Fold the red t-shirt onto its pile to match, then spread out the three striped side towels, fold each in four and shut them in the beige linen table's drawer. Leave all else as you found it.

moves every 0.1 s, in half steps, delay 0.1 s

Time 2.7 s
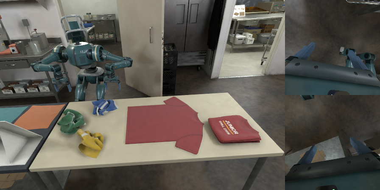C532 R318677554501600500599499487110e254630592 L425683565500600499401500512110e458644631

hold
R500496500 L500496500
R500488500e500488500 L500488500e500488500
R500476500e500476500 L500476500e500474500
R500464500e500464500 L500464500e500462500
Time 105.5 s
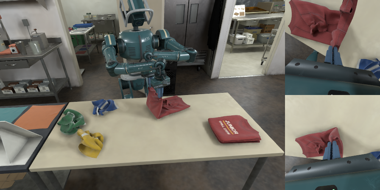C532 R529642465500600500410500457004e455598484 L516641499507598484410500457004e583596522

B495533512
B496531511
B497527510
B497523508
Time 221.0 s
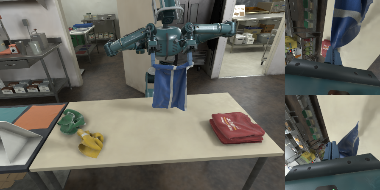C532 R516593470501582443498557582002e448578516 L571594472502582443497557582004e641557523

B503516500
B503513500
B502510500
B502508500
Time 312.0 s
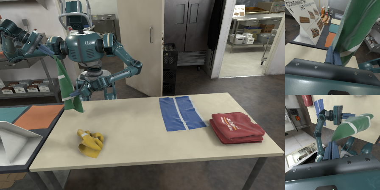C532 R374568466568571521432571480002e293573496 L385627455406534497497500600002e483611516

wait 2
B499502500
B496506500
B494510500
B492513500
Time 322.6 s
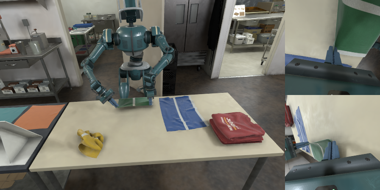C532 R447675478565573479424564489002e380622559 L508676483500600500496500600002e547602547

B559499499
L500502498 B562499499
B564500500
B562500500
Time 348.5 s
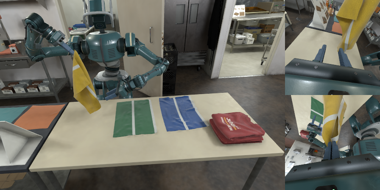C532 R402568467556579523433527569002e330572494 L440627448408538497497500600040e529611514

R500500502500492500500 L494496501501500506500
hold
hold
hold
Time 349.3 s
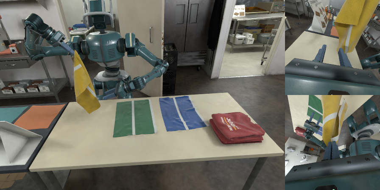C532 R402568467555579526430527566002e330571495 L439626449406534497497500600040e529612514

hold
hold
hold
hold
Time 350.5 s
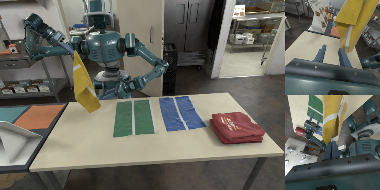C532 R402568467555579526430527566002e330571495 L439626449406534497497500600040e529612514

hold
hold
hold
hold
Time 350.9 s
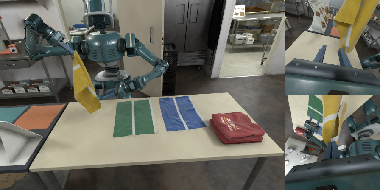C532 R402568467555579526430527566002e330571495 L439626449406534497497500600040e529612514

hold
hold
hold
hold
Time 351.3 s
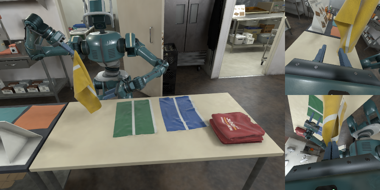C532 R402568467555579526430527566002e330571495 L439626449406534497497500600040e529612514

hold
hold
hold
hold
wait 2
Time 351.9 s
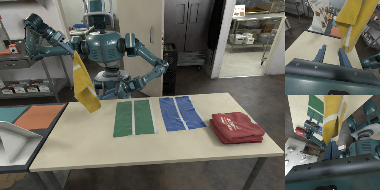C532 R402568467555579526430527566002e330571495 L439626449406534497497500600040e529612514

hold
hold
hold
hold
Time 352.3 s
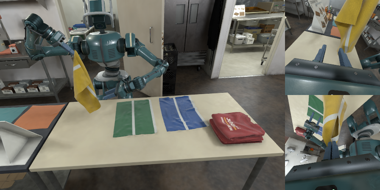C532 R402568467555579526430527566002e330571495 L439626449406534497497500600040e529612514

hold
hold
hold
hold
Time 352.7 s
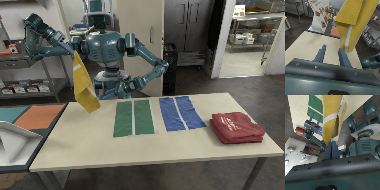C532 R402568467555579526430527566002e330571495 L439626449406534497497500600040e529612514

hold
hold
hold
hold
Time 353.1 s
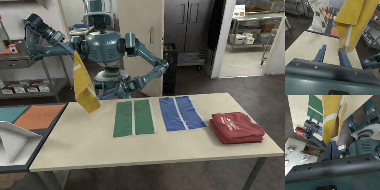C532 R402568467555579526430527566002e330571495 L439626449406534497497500600040e529612514

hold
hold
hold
L497488512500492498497
L495476526498484498494e535476526
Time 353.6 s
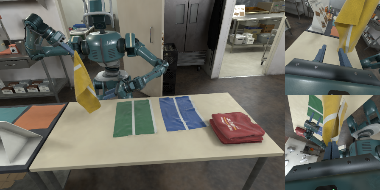C532 R402568467555579526430527566002e330571495 L438626449406535495495500600037e530612515

L491462541498474496500
L486454551498468496497
L482452552498464496500
L480456546498464498500e534428522
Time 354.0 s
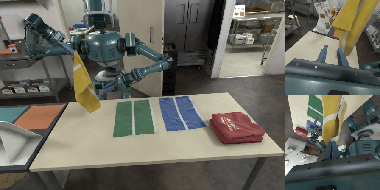C532 R402568467555579526430527566002e330571495 L436617459411538474472502596031e540601523

L482464536500470500500e521432511
L483474528500474502500
L481480524500476502497
L475480523500474504500e489528491
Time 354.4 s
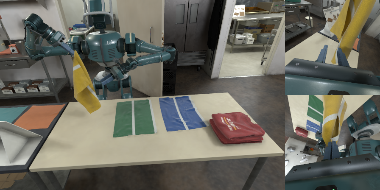C532 R402568467555579526430527566002e330571495 L432611466417537458455502589029e543591524

L471478521500468504500e476558479
L470478516497464506500e464564467
L466478514497464506500
L469482510497470506500
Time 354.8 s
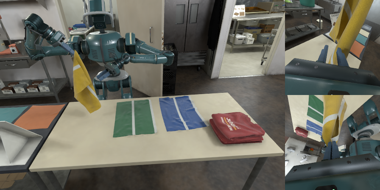C532 R402568467555579526430527566002e330571495 L426607470428534440436502577028e536603517

L475488505497476506500
L486494502498486504500
hold
hold
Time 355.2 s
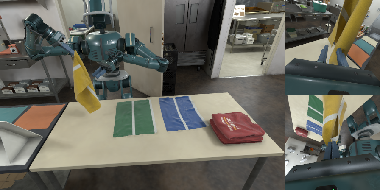C532 R402568467555579526430527566002e330571495 L421605471436531429426501567028e528608512

hold
hold
hold
hold
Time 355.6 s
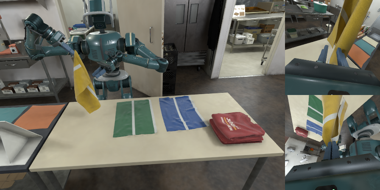C532 R402568467555579526430527566002e330571495 L421605471436531429426501567028e528608512

hold
hold
L499504494
L495508489
L492510485
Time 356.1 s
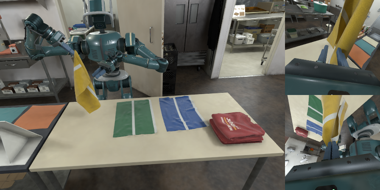C532 R402568467555579526430527566002e330571495 L421606470436531429426501567028e528609512

L490512481
L488514478
L489514476
L487512478
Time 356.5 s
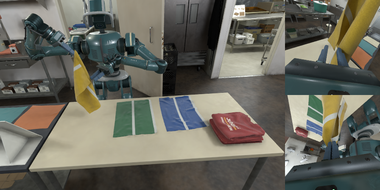C532 R402568467555579526430527566002e330571495 L418609465436531429426501567028e526610510

L484510480
L485510478
L482508480
L486506484
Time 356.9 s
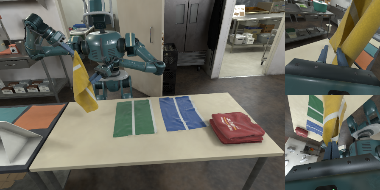C532 R402568467555579526430527566002e330571495 L415610461436531429426501567028e522612508

L489504489
hold
hold
hold
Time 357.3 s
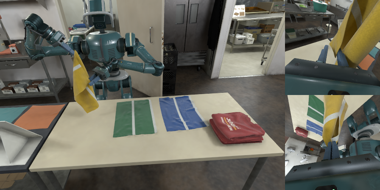C532 R402568467555579526430527566002e330571495 L414611460436531429426501567028e521612508

hold
hold
hold
hold
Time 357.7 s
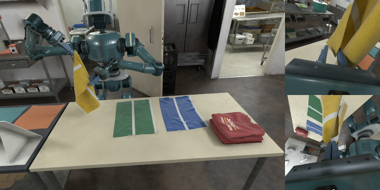C532 R402568467555579526430527566002e330571495 L414611460436531429426501567028e521612508

hold
hold
hold
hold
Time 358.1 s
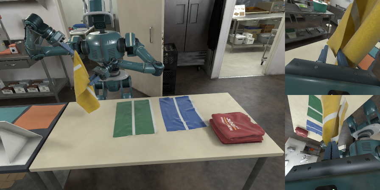C532 R402568467555579526430527566002e330571495 L414611460436531429426501567028e521612508

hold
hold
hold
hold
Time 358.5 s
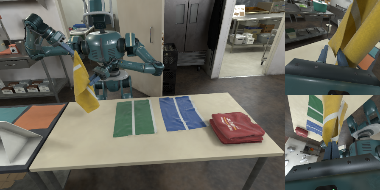C532 R402568467555579526430527566002e330571495 L414611460436531429426501567028e521612508

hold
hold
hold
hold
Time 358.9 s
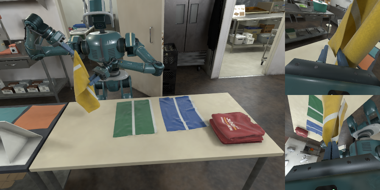C532 R402568467555579526430527566002e330571495 L414611460436531429426501567028e521612508

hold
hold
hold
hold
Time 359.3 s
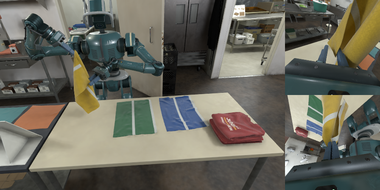C532 R402568467555579526430527566002e330571495 L414611460436531429426501567028e521612508

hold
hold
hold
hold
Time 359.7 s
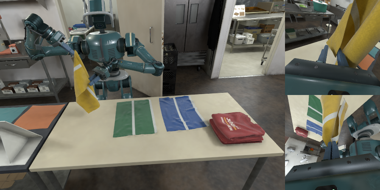C532 R402568467555579526430527566002e330571495 L414611460436531429426501567028e521612508

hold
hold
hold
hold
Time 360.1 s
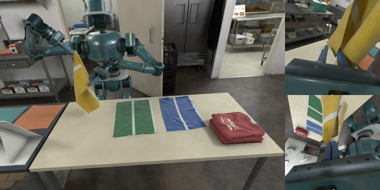C532 R402568467555579526430527566002e330571495 L414611460436531429426501567028e521612508

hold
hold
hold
L498500500500500500485
L496500502500500500471
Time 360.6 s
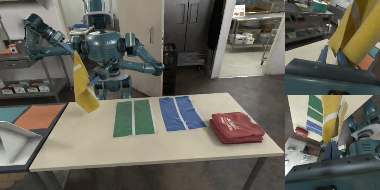C532 R402568467555579526430527566002e330571495 L414611460436531429426501567028e521612507

hold
L498500502
hold
hold
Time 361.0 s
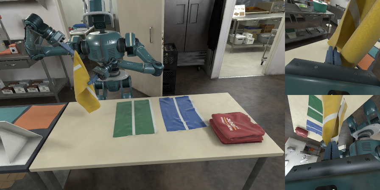C532 R402568467555579526430527566002e330571495 L413611460436531429426501567002e520613507

hold
hold
hold
hold
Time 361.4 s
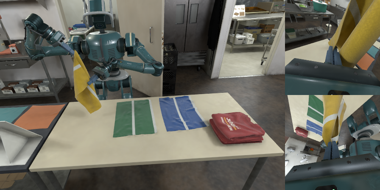C532 R402568467555579526430527566002e330571495 L413611460436531429426501567002e520613507

B498500500
B489499500
B477498500
B463496501
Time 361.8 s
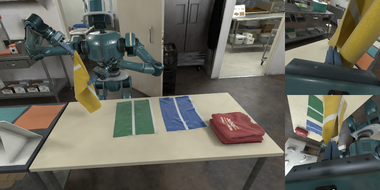C532 R401568471555579526430527566002e329571499 L413611464436531430426500567002e520613512

B453495501
B444494500
B439493500
B436492501
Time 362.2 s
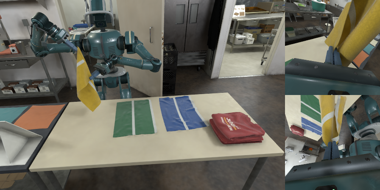C532 R398568494555579526430527566002e326571522 L410611487436531429426501567002e516613535

B437493501
B441494501
B447494500
B456495500
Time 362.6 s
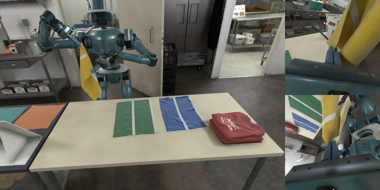C532 R395568520555579526430527566002e322571547 L406611513437531429426501567002e513613561

L498502498 B466496500
B479498501
B491499501
hold
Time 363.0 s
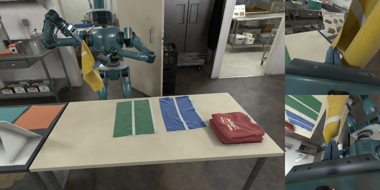C532 R393568531555579526430527566002e321571558 L404611523437531429425501567002e511613571

hold
hold
hold
hold
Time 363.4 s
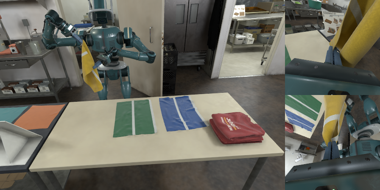C532 R393568530555579526430527566002e321571557 L405611523437531429426501567002e511613571

hold
hold
R494504503500504502500 L503502504503502494500
R487510504501508504500 L509504507504504486500
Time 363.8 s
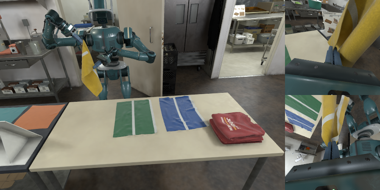C532 R393568530555580526430527566002e320571557 L405611523437532430426501567002e512612571

R479518505501510508500 L513504512507506479500
R475522509501514510500 L514508514509506473500
R472526511500516512500 L516508516510508471500
R472528511500516514500 L516508518510510471500
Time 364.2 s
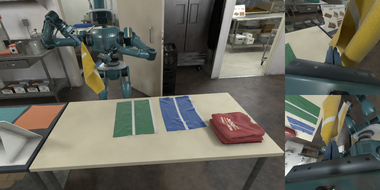C532 R389572532552582521435523572002e315573560 L407612526440545434429509570002e513603568

R475530509502516514500 L516510516510510471500
R475532509502516514500 L514510514509510473500
R475532509500516516500 L512510516511510473500
R475534509500516516500 L514510516512512471500
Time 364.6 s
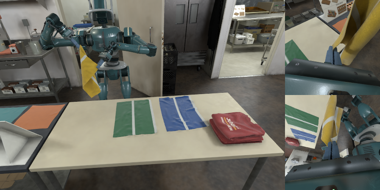C532 R383579534545588516442515580002e310574564 L411614529446561442438517576002e513595566

R477536509502516516500 L514510516511512473500
R477538509502516516500 L512510516511512473500
R477538509502518518500e482498516 L510512515511514473500
R477540509500518518500 L510512515513514473500e485470488
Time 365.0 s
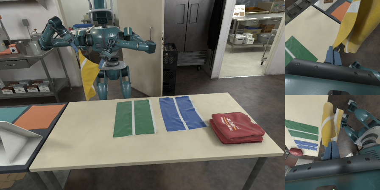C532 R377588536534593511452507588002e305575567 L414617533457577454451523584002e511589564

R479540509500518518500 L512512516513514475500e485470490
R479542507500518518500 L510512515513514475500
R479546507499518520500 L510512515513514475500
R479550509499518522500 L510514515515514476500
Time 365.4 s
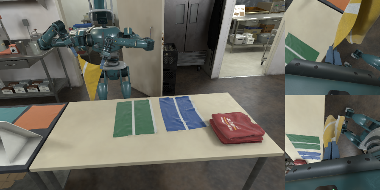C532 R373597538522597507464502593002e302576569 L416620536468588466464522591002e507584562

R481552510499518524500e493494507 L508514515515516478500
R481552508497518524500e493486509 L508514515515516478500
R481552508497518524500e498492504 L508514515515516478500
R481554510497518526500e500502498 L508516515517516480500
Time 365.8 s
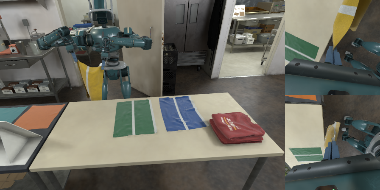C532 R368608540505600503477498597002e301575570 L418623540480596480478516596002e502581559

R483556508497516526500e507502493 L508516513517514480500
R485558508497516526500e509492493 L508514513515514480500
R485556508495516526500e511490491 L506514513514514482500
R485554506495516526500e516498486 L504514513516514484500
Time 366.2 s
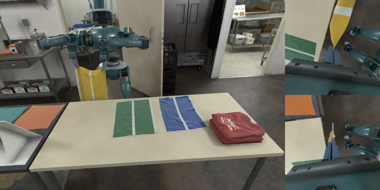C532 R365621542485599500489498599002e303574569 L419626543493599493490507599002e497580557

R489544505496514520500e514498488 L503512510514512488500
R493532505496510514500e513488492 L503508508509508491500
R496516503497504508500 L501504504505504495500
hold
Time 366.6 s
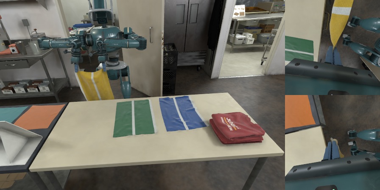C532 R363628543475597499497500600002e306573567 L420628544500600500497500600002e493581556

L500500500
hold
hold
hold
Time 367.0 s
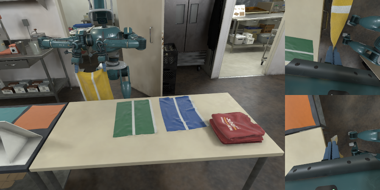C532 R363628543474597499497500600002e306573567 L420628544500600500497500600002e493581556

hold
hold
R501512496 L501512496
R499528492 L501528490
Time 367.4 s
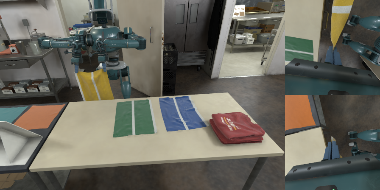C532 R363628542474597499497500600002e306573567 L420628544500600500497500600002e493581556

R500544484 L502544484
R499554478 L503554480
R499558476 L503558476
R499558474 L503558474
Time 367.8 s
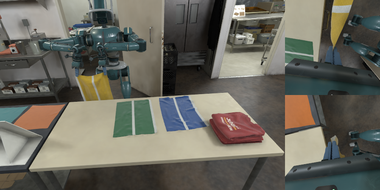C532 R363638539474597499497500600002e307579565 L420638541500600501497499600002e493587556

R498556469500502500500 L504556472498500500500
R498554468e516518488 L504554468
R500552466 L503554464
R499550462 L503552464
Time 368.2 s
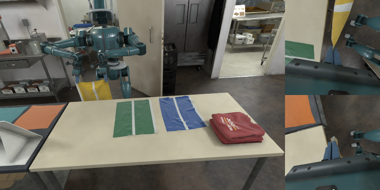C532 R363651531474597500497500600002e310583563 L421652533500600500497500600002e492593556

R499548460 L503548460e492516501
R500546456 L503546458
R502542452 L502542454
R500540452 L502542452
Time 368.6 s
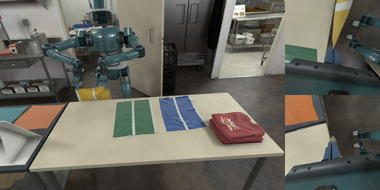C532 R362660523474597500498499600002e315588559 L422660525500600500497500600002e489597556

R500536450 L502536450
R501534446 L503534448
R501532444 L501532446
R501528442 L501530446
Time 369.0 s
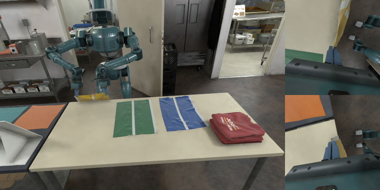C532 R363669511474597500498499600002e321592556 L422669512500600500497500600002e482601555

R501526442 L501526444
R502522440 L503522442
R502520440 L501520442
R501516442 L501518444
